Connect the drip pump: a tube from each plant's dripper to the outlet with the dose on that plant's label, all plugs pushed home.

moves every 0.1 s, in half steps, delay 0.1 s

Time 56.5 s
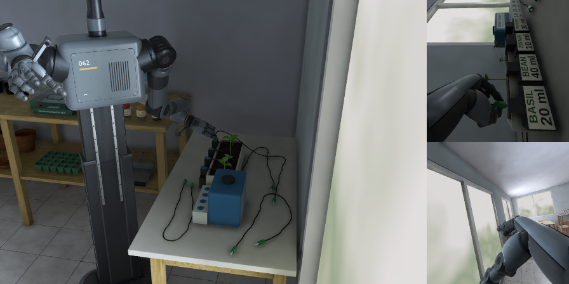C526 R399580497576547455476456414096t517487622i529606623m506607625r482607621e286571571 L504720731583555513465533588000t512459620i525439626m506455564r486458556e442657673

Lt508479491
hold
Lt506484494i498526489
L500510500502500502500t502495498i499509497
L500504496500500500500t500501500i500499500
Lt500501500
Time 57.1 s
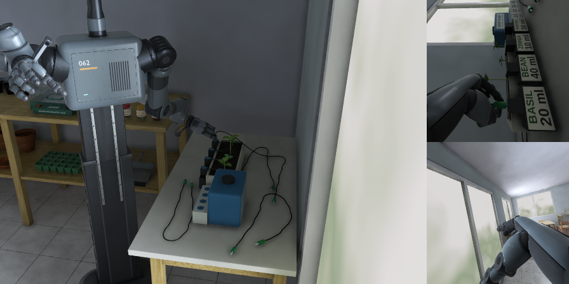C526 R399580497576547455476456414096t517487622i529606623m506607625r482607621e286571571 L503720730582555513465532588000t511459620i525438626m506455564r486458556e442657672

L502502498t500502500i500499500
Lt501502500i500499500
Lt500504500i500497499
Lt501503500
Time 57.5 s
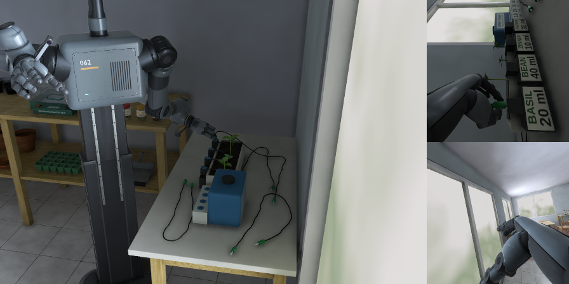C526 R400579498576547455476456414096t517487622i529606623m506607625r482607621e286571571 L504720730583555513465533588000t511462620i525436626m506455564r486458556e441658672

L502496498i500498500
L502488500502500502500t501502501m500501502r500501502
L500478498504500504500t505504503i500504500m500501511r500502510e498508478
L500472496504500504500t505502503i499508499e502510474
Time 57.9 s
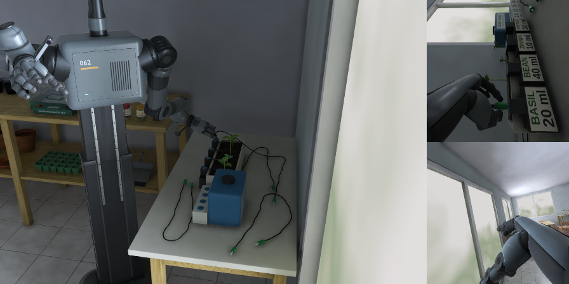C526 R400579498576547454476456414096t517487622i529606623m506607625r482607621e286571571 L504718730582556513464531588004t512465621i525434626m506456565r487458558e441658670

L500472494504500504500t504500502i499508499e502510476
L500482498t501497501i499507500e505506484
Lt500496500i499505500e511504493
Lt500495500i499506500
